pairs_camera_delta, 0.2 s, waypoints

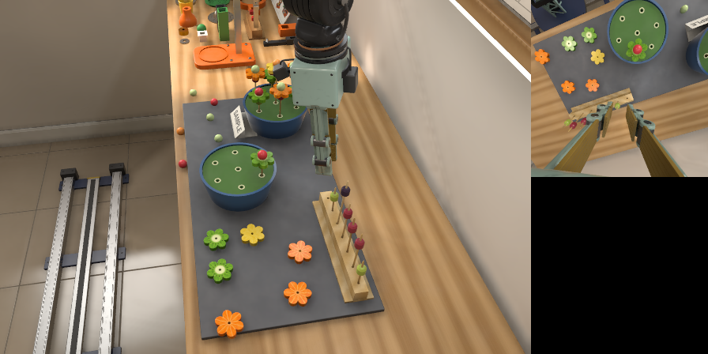R 123 -40 961, 12 73 68, 31 -67 67, 34. Camera 1648, 1 -70 -71

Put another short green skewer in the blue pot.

position x=+16 y=+16 z=+4 rotation rx=-1.0 ry=+11.4 rz=+9.7
